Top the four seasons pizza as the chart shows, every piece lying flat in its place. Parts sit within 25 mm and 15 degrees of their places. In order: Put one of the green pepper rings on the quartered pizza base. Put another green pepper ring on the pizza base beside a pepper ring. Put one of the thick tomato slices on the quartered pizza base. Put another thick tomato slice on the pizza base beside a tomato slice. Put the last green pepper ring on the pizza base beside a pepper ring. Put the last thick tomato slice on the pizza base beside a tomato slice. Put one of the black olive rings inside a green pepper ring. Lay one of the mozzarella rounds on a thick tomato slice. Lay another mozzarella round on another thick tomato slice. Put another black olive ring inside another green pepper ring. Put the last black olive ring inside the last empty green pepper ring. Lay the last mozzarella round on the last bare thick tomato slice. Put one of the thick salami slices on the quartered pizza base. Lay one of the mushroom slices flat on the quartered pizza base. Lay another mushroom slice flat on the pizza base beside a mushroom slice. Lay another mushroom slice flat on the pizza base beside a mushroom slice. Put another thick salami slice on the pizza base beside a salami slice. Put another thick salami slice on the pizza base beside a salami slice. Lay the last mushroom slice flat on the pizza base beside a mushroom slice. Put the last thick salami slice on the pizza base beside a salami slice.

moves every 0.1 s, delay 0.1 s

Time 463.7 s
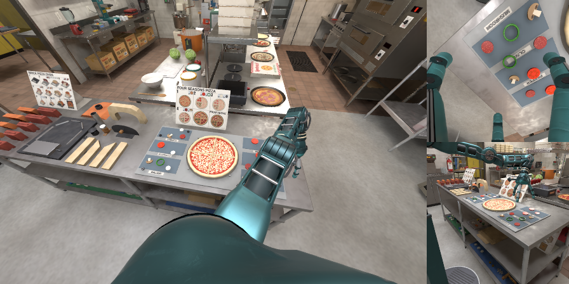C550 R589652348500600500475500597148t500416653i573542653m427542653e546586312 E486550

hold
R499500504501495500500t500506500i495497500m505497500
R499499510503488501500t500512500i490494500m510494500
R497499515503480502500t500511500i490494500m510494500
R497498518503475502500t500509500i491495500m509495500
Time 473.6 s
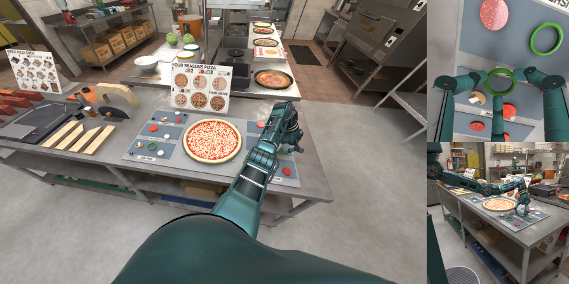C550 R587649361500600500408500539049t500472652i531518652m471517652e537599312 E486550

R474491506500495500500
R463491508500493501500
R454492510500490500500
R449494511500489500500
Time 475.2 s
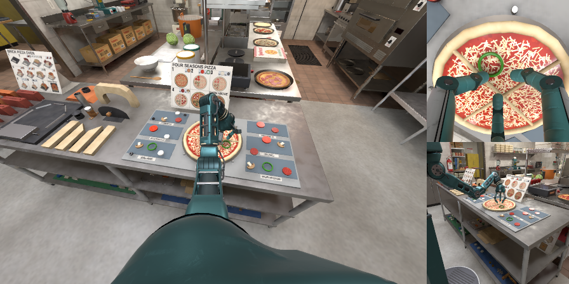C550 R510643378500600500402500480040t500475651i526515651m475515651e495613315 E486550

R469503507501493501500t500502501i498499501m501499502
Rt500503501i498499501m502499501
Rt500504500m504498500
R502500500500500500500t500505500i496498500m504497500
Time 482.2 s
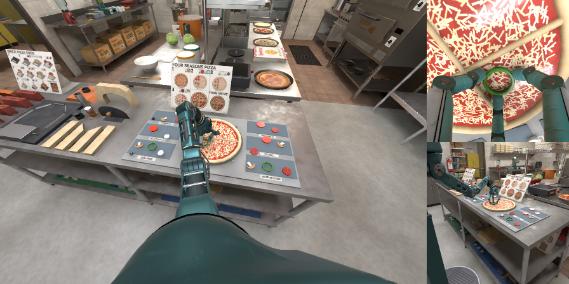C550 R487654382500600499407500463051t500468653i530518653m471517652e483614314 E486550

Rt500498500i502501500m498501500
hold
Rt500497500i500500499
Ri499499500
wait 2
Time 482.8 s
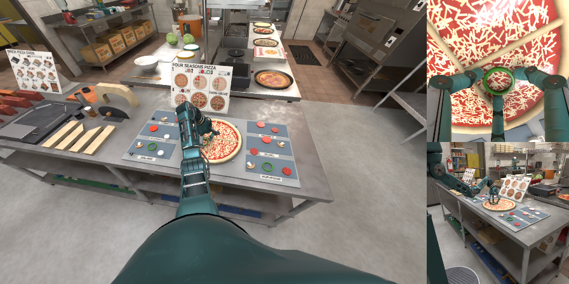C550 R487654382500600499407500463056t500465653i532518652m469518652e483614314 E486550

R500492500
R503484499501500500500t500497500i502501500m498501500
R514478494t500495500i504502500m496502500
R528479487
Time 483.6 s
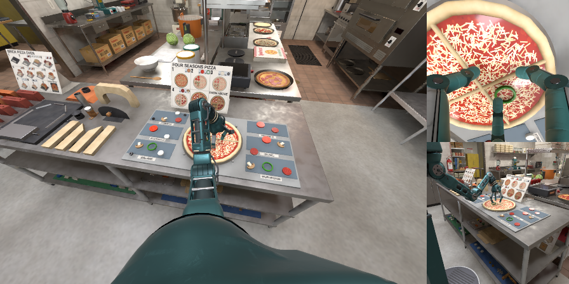C550 R505644374500600501407500463064t500459653i535520653m465520652e491619311 E486550

R552498475499499500500
R552499476500499500500
R552499476500499500500
R552500475
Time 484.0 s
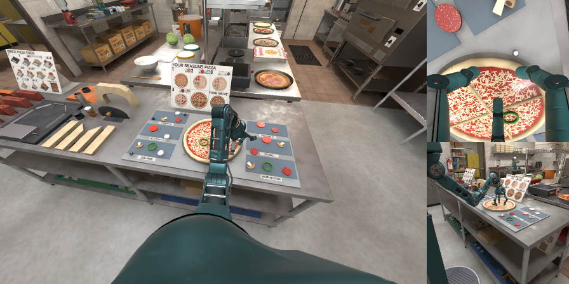C550 R527643363500600501408500461064t500459653i535520653m465520652e503625305 E486550

R552501476
R551502476
R551502476500501500500
R550504476500502500500
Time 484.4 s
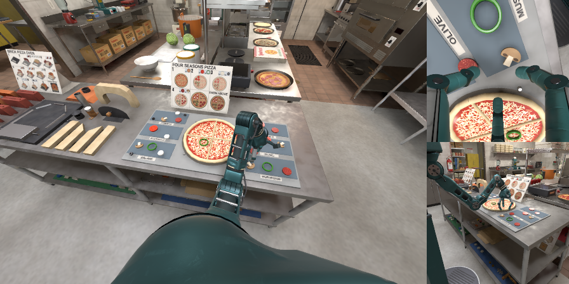C550 R549643353499600500408500461064t500459653i535520653m465520652e514628299 E486550

R544505479500502500500
R536506483500502499500
R525507488500502499500
R515507492
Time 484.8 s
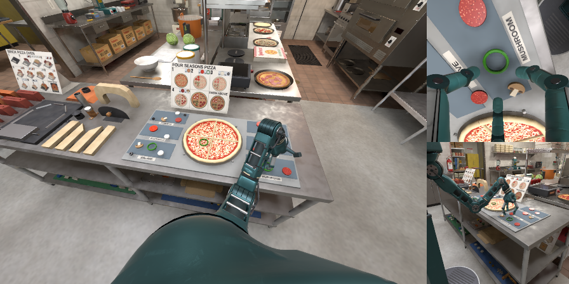C550 R566646345500600500407500464064t500459653i535520653m465520652e523629294 E486550

R507505496500501500500
hold
hold
hold
R500506501
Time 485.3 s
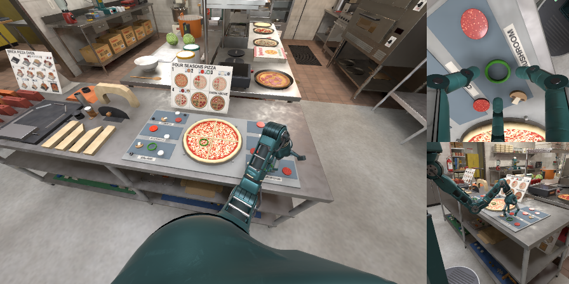C550 R569647343499600500406500465064t500459653i535520653m465520652e525630292 E486550

R499513501499500499500
R499519501
R499520501
R500517500
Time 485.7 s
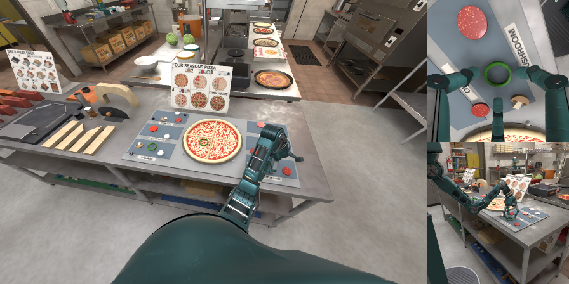C550 R569652344500600499406500465064t500459653i535520653m465520652e524631291 E486550

R499511500
R500505500
hold
hold
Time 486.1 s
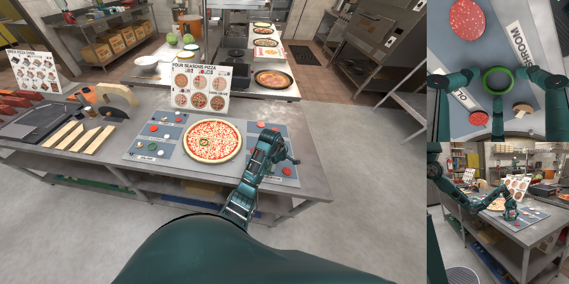C550 R569657344500600500406500465064t500459653i535520652m465520652e523633289 E486550

Rt500504499i498499500m502499500
Rt500506499i496498500m504498500
Rt500505500
Rt500504500i496498500m504498500
Rt500504500i496498500m504498500
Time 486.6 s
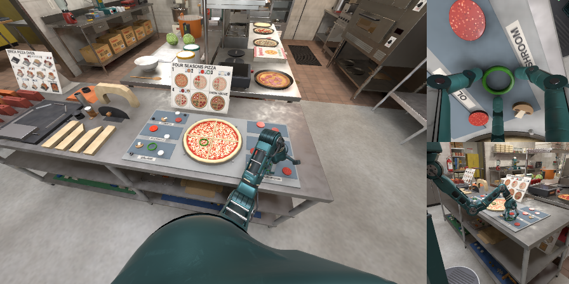C550 R569657344500600500406500465059t500464652i534519652m467519652e523633289 E486550

Rt500505500i496498500
Ri496498500m504498500
Rt500499500i501500500m504498500
hold
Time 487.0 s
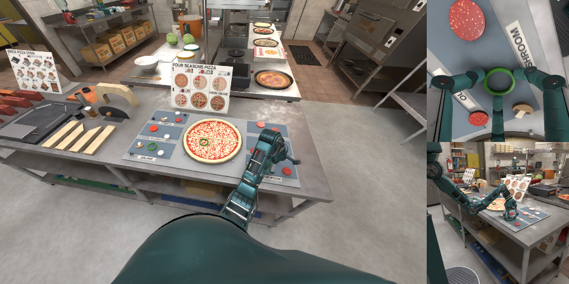C550 R569657344500600500406500465052t500468653i531518652m471517652e523633289 E486550

Rt500503499i497498499m501499499
Rt500507499i493496499m505497499
R500502500
R500501500m505497499
R500498500t500504499
R500493500
R500485500i494497498
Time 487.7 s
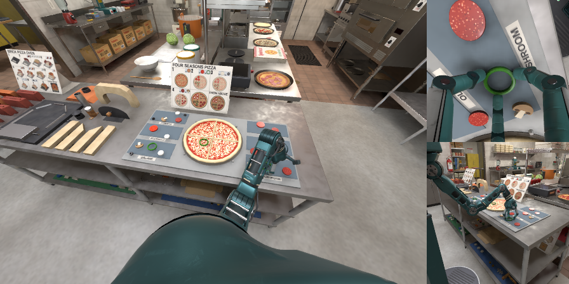C550 R569657344500600499406500465049t500469653i531518653m472516652e523633289 E486550

R500480500
R500482500
R500487500
hold
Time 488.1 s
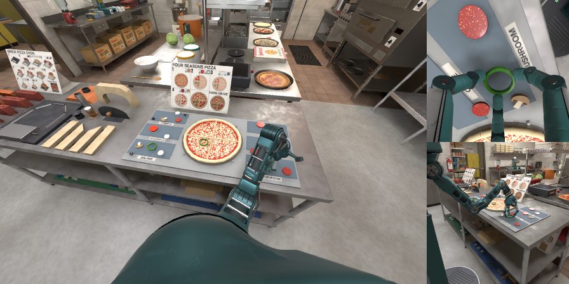C550 R569651344500600500406500465049t500469653i531518652m472516652e524631292 E486550

R500498500
hold
hold
R494497502
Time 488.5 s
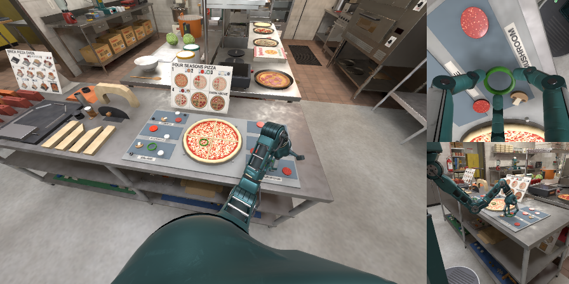C550 R569648344500600500406500465049t500469653i531518652m472516652e525630292 E486550

R487493504500499500500i494498499
R475491507500498500500i494498499
R464491510500497500500i494498499
R455493512500496500500i493498499m505498499
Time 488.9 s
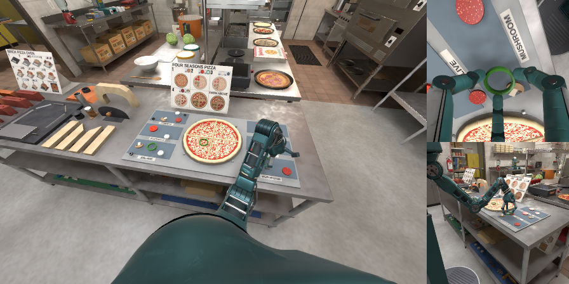C550 R561645346500600500407500463049t500469653i531518652m472516652e522630294 E486550

R450494514500496500500i493498498m505498498
R448496515500496500500i493498498m505498498
R448497515500496500500i493498498m505498498
R448498514500497501500i494498499m505498499
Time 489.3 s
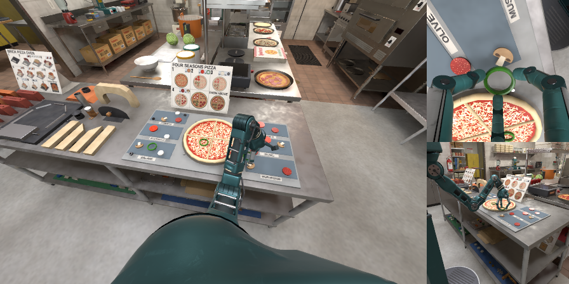C550 R543643351501600500409501458049t500469653i531518652m473516652e512630297 E486550

R449499514500497501500i494498498m505498499
R449500515500497501500i493498498m505498499
R448501515500497501500i493498499m505498499
R447501515500497500500i493499499m505498499
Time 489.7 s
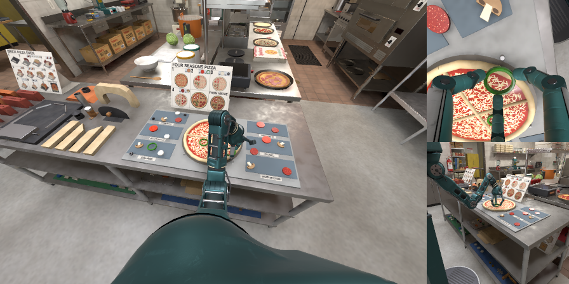C550 R519643358500600500411500454049t500469653i531518652m473516652e501630300 E486550

R448502515500497500500i493499499m505498499
R449503515500496501500i493499498m505498498
R451505514500496501500i493499498m505498498
R456508512501496501500i493499498m505498498
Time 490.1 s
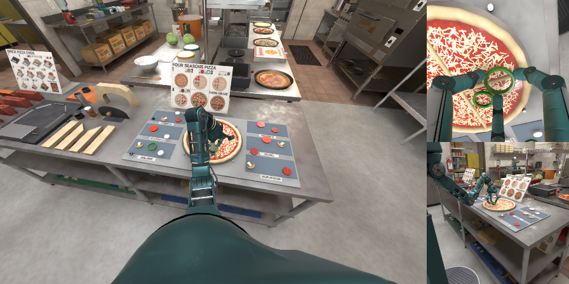C550 R497644364500600500414500449049t500469653i531518652m473516652e490627303 E486550

R463511510500497500500i493499499m505498499
R476516507500498500500i493499499m505498499
R488519504i493499499m505498499
R496518500i493499498m505498499
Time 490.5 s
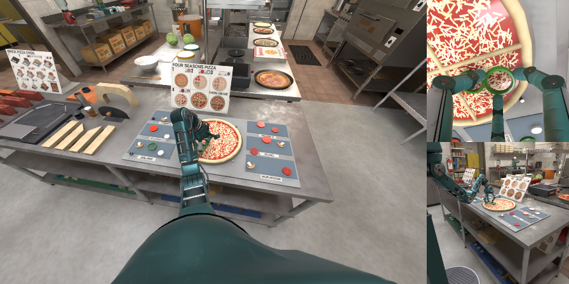C550 R484650368501600500416500446049t500469653i531518653m473516652e482625304 E486550

R499512500t500503499i495499499m504499499
R500506500t500501500i498500500m501500500
Rt500499500i501500500m499500500
Rt500499500i501501500m499501500
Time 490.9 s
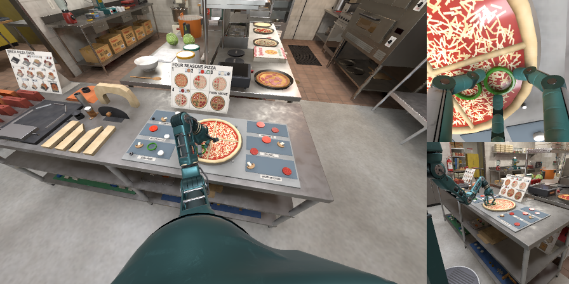C550 R483654368500600500416500446050t500469653i531518653m472516652e482627302 E486550

Rt500498500i502501500m498501500
Rt500497500i502501500m498501500
Rt500498500
Rt500497500i500500499
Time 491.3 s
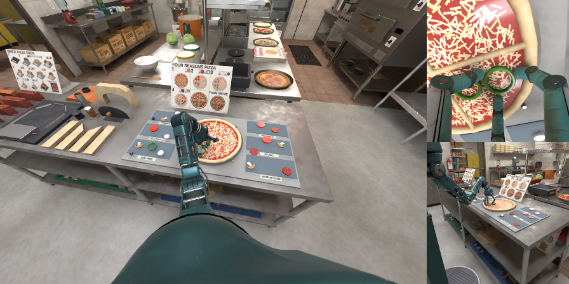C550 R483654368500600500416500446054t500466653i533519653m470517652e482627302 E486550

Ri498499500m499501500
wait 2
R500494500
R499487500500499500500t500498500i501501500m498501500
R495481502500494500500
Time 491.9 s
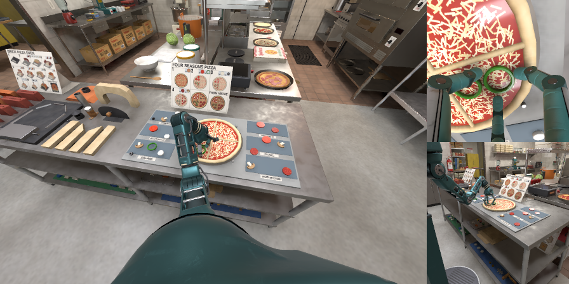C550 R483652368500600500416500446057t500463653i532518653m469518652e482627302 E486550

R490478504500488500500m498501500
R485481506500485500500
R482486507500483500500
R481490507500482500500
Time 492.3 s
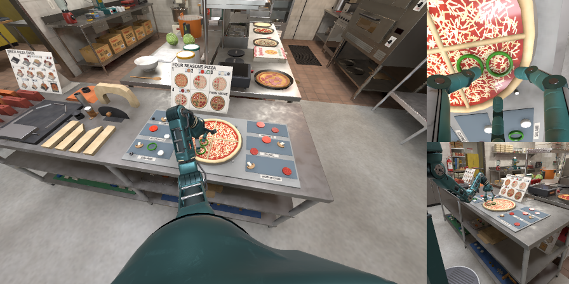C550 R478645370500600500426500433060t500461653i533519653m467519652e480624305 E486550

R481490507500482500500
R481491507500483501500
R480492508500484501500
R483495507500487500500
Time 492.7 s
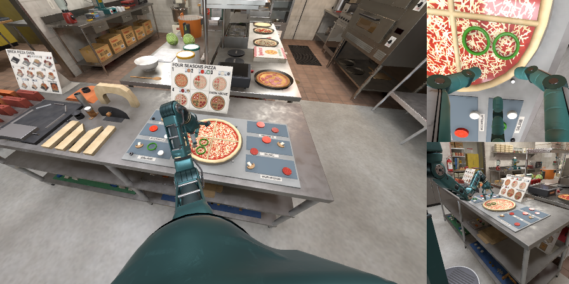C550 R471641373500600500443500418061t500461653i533519653m467519652e477621306 E486550

R488497504500491500500
R494498502
R498499501
hold
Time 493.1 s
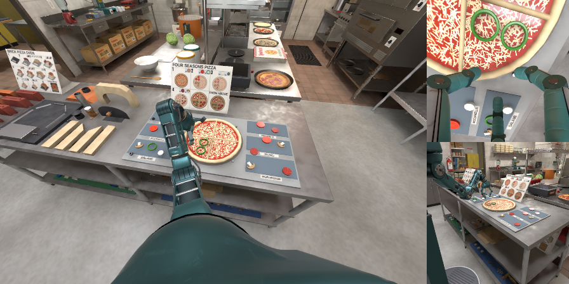C550 R466639375500600500455500410061t500461653i533519653m467519652e475619308 E486550

hold
B500500499
B500500493
B500500482
B500500468
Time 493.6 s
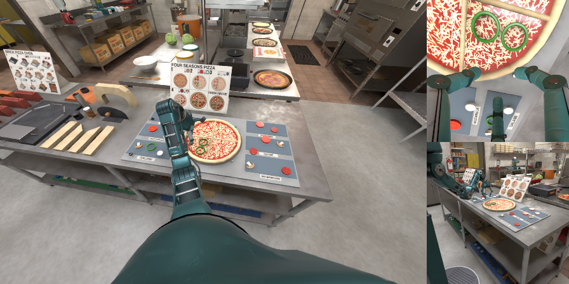C550 R466639375500600500455500411061t500461653i533519653m467519652e475619308 E486550

R502500500 B500500455
B500500444
R502500500 B500500436
B500500429
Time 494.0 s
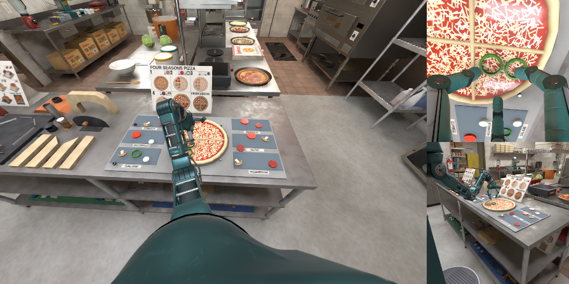C550 R466639375500600500455500411061t500461653i533519653m467519652e476619308 E486550

R501500500 B500500424
B500500421
B500500421
B500500424
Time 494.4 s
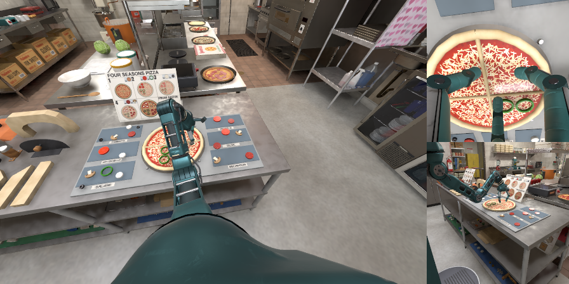C550 R466639375500600500455500411061t500461653i533519653m467519652e473619307 E486550

B500500428
B500500436
B500500445
B500500456
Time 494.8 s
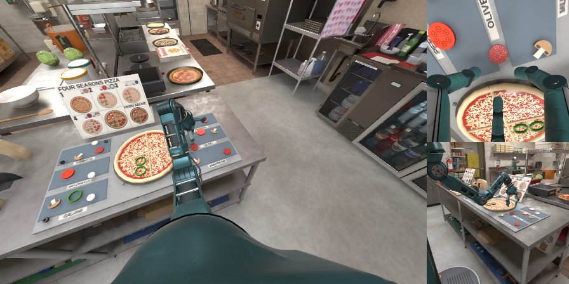C550 R466639375500600500455500411061t500461653i533519653m467519652e476619308 E486550

R499500500 B500500468
R498500500 B500500482
hold
R498499499
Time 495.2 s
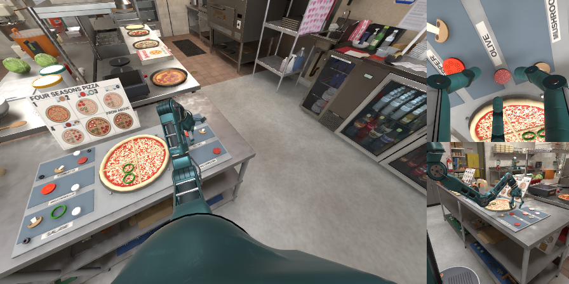C550 R466639375500600500455500411061t500461653i533519653m467519652e475619307 E486550

hold
R500500500
hold
hold
hold
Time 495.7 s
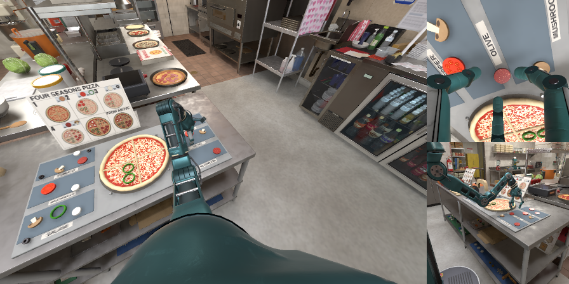C550 R466639375500600500455500411061t500461653i533519653m467519652e475619308 E486550

B503500500
B513500502
B529500504
B543500506
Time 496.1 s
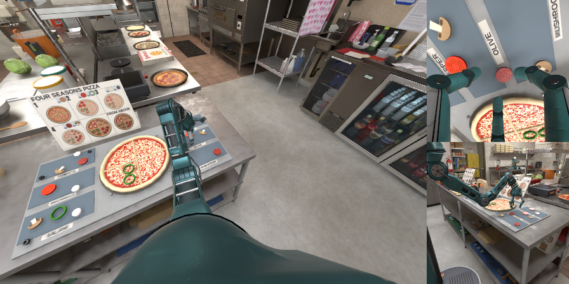C550 R466639376500600500455500411061t500461653i533519653m467519652e475619308 E486550

B550500507
B548500508
B538500507
B521500504
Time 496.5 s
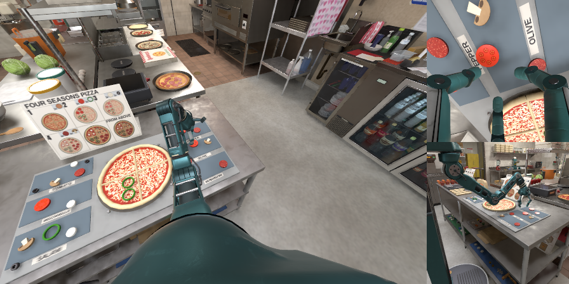C551 R466640374500600499455499411061t500461653i533519653m467519652e477619304 E486550

B506500496
B499500483
B499500473
B500500475
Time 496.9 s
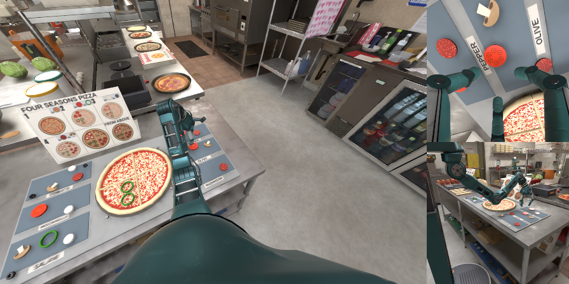C550 R466639375500600500455500411061t500461653i533519653m467519652e474619308 E486550

hold
hold
hold
hold
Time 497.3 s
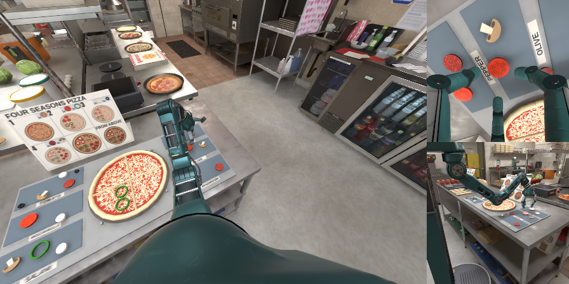C551 R466640375500600500455500411061t500461653i533519653m467519652e475619307 E486550

hold
hold
hold
hold
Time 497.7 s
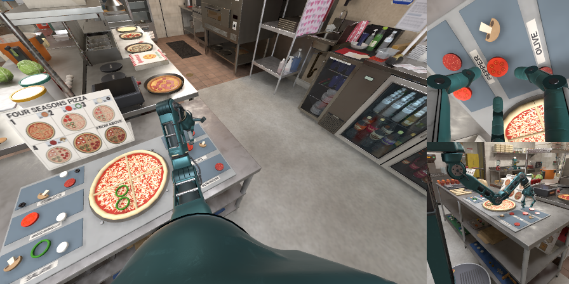C550 R466639375500600500455500411061t500461653i533519653m467519652e475619307 E486550

hold
E504501
E524503
E555507
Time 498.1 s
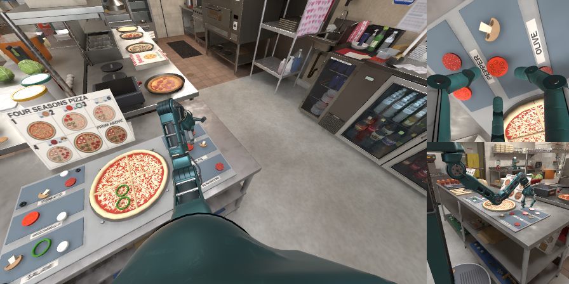C551 R467639375500600500454500411061t500461653i533519653m467519652e476619308 E486550

E589511
E611514
E614514
E597512
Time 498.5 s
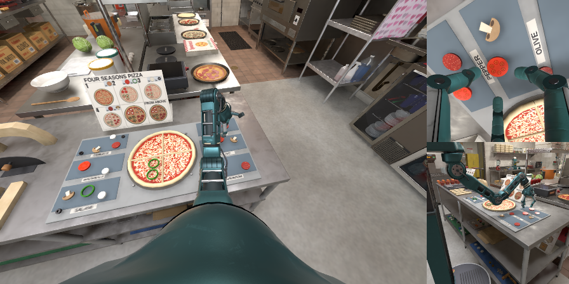C553 R509639379500600500431500428061t500461653i533519653m467519652e499618312 E503552

E564508
hold
hold
hold
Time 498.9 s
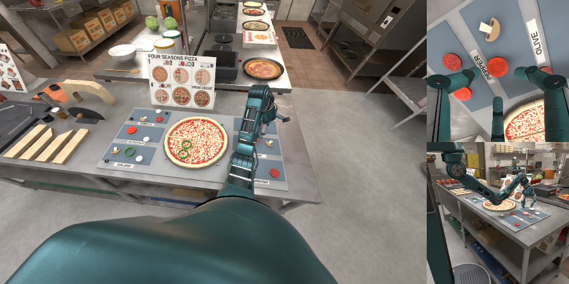C555 R558638368500600500411500455061t500461653i533519653m467519652e525618308 E523555

hold
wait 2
R500504500
R500508500
R499514500500499500500
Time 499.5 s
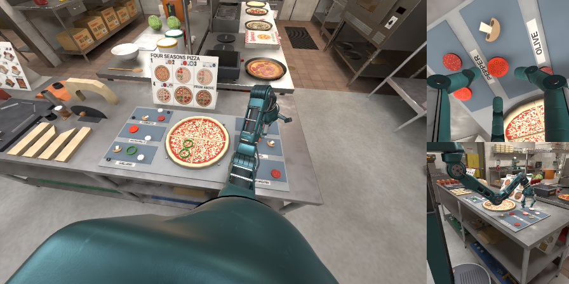C555 R559638368500600500410500456061t500461653i533519653m467519652e526618308 E523555

R499516501
R499515501
R500510501
hold
